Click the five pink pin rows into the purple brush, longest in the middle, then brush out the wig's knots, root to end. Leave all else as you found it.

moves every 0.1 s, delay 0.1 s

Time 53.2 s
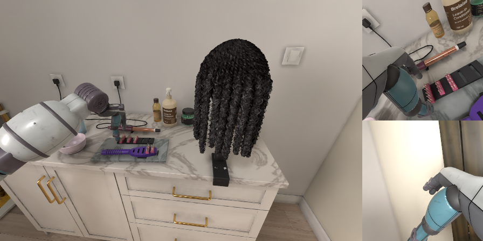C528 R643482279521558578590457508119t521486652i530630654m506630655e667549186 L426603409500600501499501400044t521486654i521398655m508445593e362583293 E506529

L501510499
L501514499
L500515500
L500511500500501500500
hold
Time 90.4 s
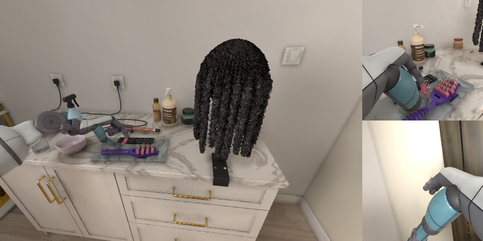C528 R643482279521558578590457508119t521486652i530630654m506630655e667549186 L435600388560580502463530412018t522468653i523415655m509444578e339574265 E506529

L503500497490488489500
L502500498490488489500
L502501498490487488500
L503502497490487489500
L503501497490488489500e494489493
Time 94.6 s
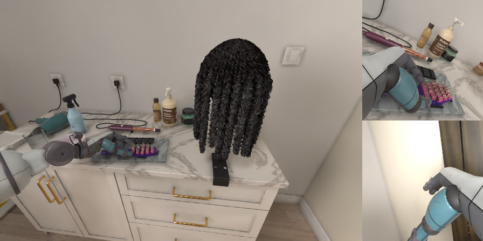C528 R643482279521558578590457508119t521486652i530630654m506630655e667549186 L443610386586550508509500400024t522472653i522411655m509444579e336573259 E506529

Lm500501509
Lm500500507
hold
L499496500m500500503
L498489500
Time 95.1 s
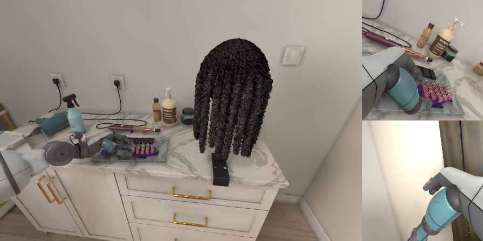C528 R643482279521558578590457508119t521486652i530630654m506630655e667549186 L443610386586550508509500400028t522475653i522408655m509446591e336573259 E506529

L498482500500500501500
L499480500500500504500
L501483500499500508500
L503489500498501513500
L504494500498500517500t500497500i501505500
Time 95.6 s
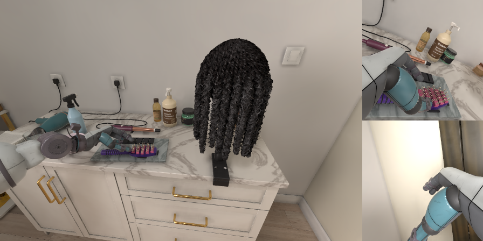C528 R643482279521558578590457508119t521486652i530630654m506630655e667549186 L442603386583555508509500400028t522475653i522408655m509446593e336570260 E506529

L504495500499500519500t500495500i501506500e505493514
L505496500498500520500i501506500e507495517
L505495501498500520500t499496500i500506500e509496520
L506497500498500520500t499497500i500506500
L506497500498500520500t500497500i501506500
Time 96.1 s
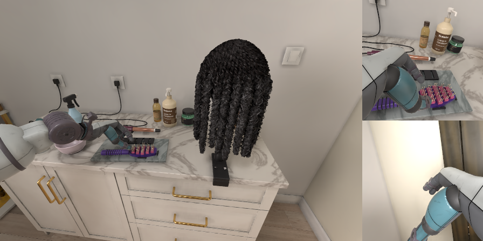C528 R643482279521558578590457508119t521486652i530630654m506630655e667550186 L443602386561579506509500400019t522471653i523415655m509446593e339568267 E506529

L506498500498500520500t500496500i501506500
L507498500498501520500t500496500i501506500
L507497500498501520500t500496500i501506500
L507498500498500520500t500496500i501506500
L507499500498500519500t500496500i500505500
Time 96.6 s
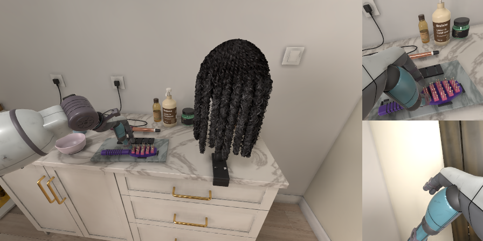C528 R643482279521559578590457508119t521486652i530630654m506630655e667550186 L445601386531595503508501400009t521465653i524425655m509446593e346568280 E506529

L507499500498500518500t500495500e519494527
L506500500498501515500t500495500
L504499500498501512500t500495500
L502500500499500507500t500495500
Lt500498499i501502499
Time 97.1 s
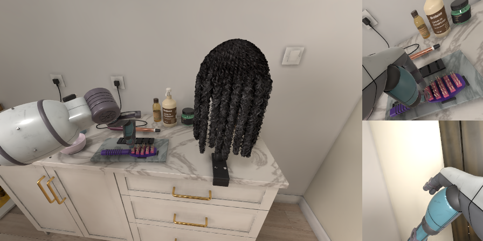C528 R643482279521559578590457508119t521486652i530630654m506630655e667549186 L446601385503600500508500400000t522458653i524430655m509446593e354566291 E506529

L500500500500500501500t501492498i502509497m500500497
Lt500498500i500499500m499500500
Lt499500501m500500501
L500501500
L500504500
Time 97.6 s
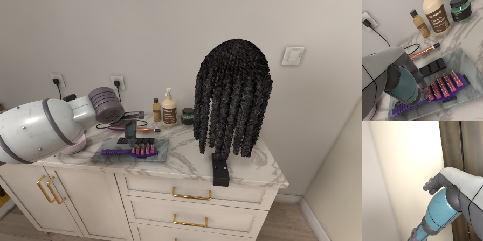C528 R643482279521558578590457508119t521486652i530630654m506630655e667550186 L447601385500600500508500400000t522453653i525432654m508446592e355566292 E506529

L500505500500499500500
L500506500
L500506500
L500507500
L500507500
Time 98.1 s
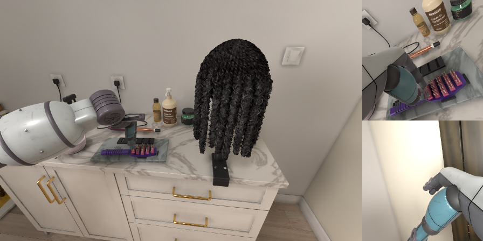C528 R643482279521558578590457508119t521486652i530630654m506630655e667550186 L447603385500600500509500400000t521454653i525430655m509446593e355567292 E506529

L500509500
L500511501499500500500
L500513501
L499515501
L499517501t501501500
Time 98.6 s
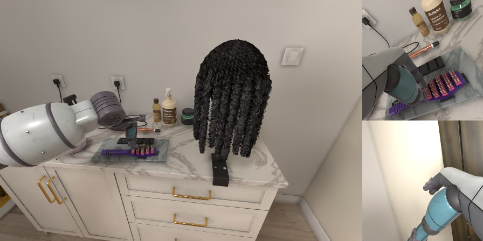C528 R643482279521558578590457508119t521486652i530630654m506630655e667550187 L447604386500600500509500400000t521453653i525431655m509446593e356567293 E506529

L499517501
Lt502503501
Lt501499500i500503499m500500499
Lt502492498i501510497m500500496
Lt503486495i503516494
L499514501t503483494i503517493m500500496
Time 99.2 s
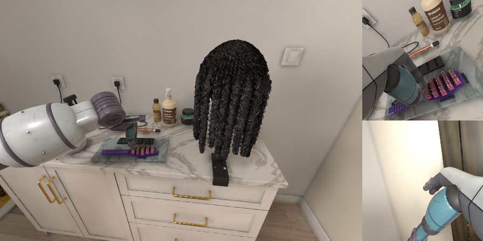C528 R643482279521558578590457508119t521486652i530630654m506630655e667550187 L447604386500600500509500400000t520452652i525432654m509446591e356568293 E506529

L499509501i503515494m500500496
L499504501t503485495m500500496
L499499501t503486496i502513495m500500496
L499494501t502489496i501511496m500500498
L499487500t501499499i499500499m500500503
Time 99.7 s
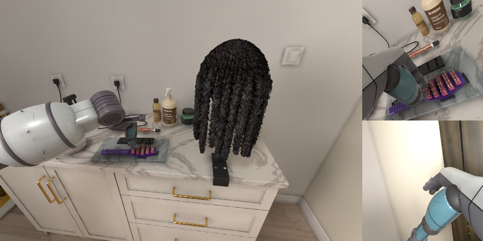C528 R643482279521558578590457508119t521486652i530630654m506630655e667549186 L447604385500600499509499400000t521451652i526433654m509446585e356567292 E506529

L494484499t501512501i498488501m500500507e496491498
L484488499t501516501i498484501m500500508e490490491
L479495499i498486501m500500503e487492487
L481498500m500500502
L487500500i500498500
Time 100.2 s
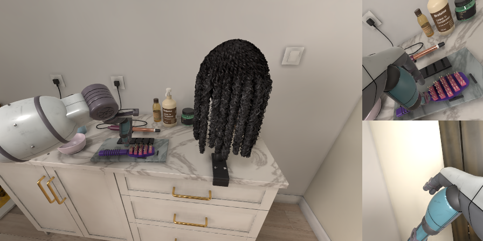C528 R643482279521558578590457508119t521486652i530630654m506630655e667550186 L441598385500600500509500400012t521465653i523418655m509446592e352564290 E506529

hold
hold
hold
hold
Lt500501501i500498501m499500501
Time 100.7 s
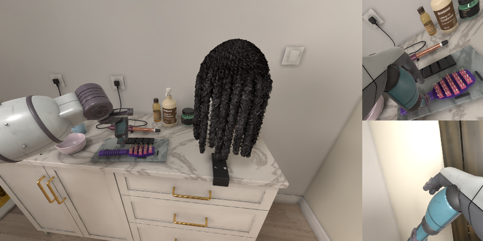C528 R643482279521558578590457508119t521486652i530630654m506630655e667550186 L438598385500600500509500400016t521467653i523417655m509446593e351563288 E506529

Lt500511502i500486502m499499514
Lt500527502i499470501m498487538
Lt501537500i502465499m497452555
Lt501534497i505472497m498429543
Li507483497m499450520
Lm500472501
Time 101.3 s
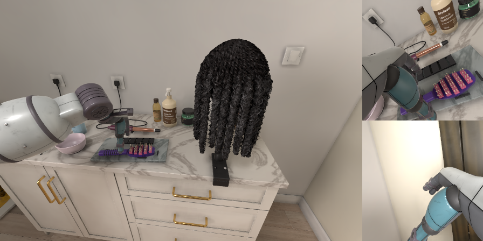C528 R643482279521558578590457508119t521486652i530630654m506630655e667550186 L438598385500600500509500400096t522505654i525378655m505401652e351563288 E506529

Lm500488499
hold
L498501500t500494501i500504501m500505500
L490502499t500491501i500508501m500511500
L481504499500501500500t499489501i500510501m500513501
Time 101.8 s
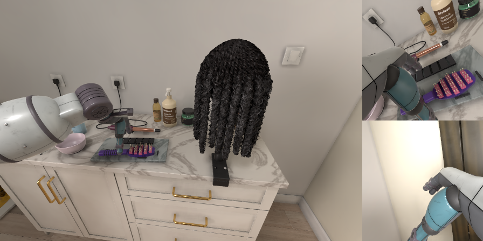C528 R643482279521558578590457508119t521486652i530630654m506630655e667550186 L438598385500600500509500400119t522513652i530370654m505371654e351563288 E506529

L475504499t499489500i500510500m500511500
L475505499500502499500t500489500i500510500m500511500
L476507499t500489500i500510500m500510500
L479509499501502500500t500490500i500510500m500510500
L485512499501501500500t500489500i500510500m500511500
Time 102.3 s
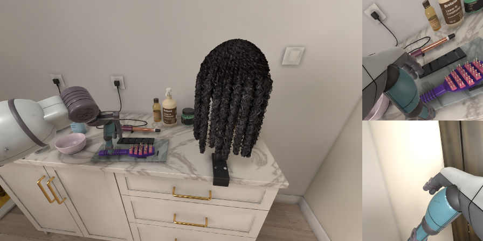C528 R643482279521558578590457508119t521486652i530630654m506630655e667550186 L427601385500600500506500400082t522494653i530389655m505392654e345562280 E506529

L491514499t500490500i500510500m500505500
L496513500t500497500i500505500m500505500
L499511501t500498500i500505500m500504500
L500507500t500498500i500504500
Lt500497500
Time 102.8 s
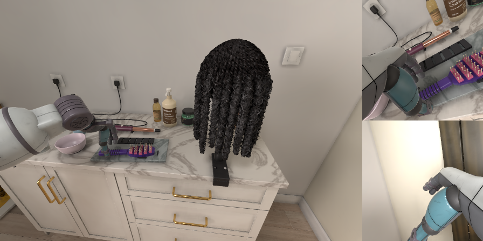C528 R643482279521558578590457508119t521486652i530630654m506630655e667550186 L422607385500600500506500400060t521483653i529401655m506403654e342563276 E506529

L500500500t500495500i500503500m500502500
Lt501486498i500509499m500506499
Lt500498500i500502500m500501500
Lt500494499i500505499m500502499
Lt499505501i500497501m500498501
